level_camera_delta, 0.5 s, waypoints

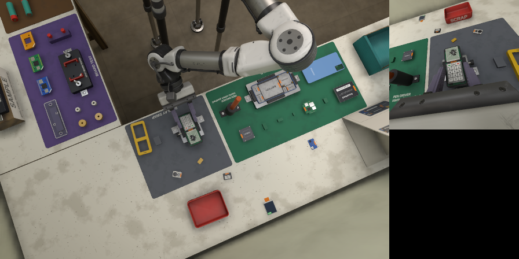R -14 840 145, 32 61 -73, -92 2 -40, 44. Base. Camera 1731, 1 99 14, 100 -1 0

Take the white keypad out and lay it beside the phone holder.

R500500500500500500491
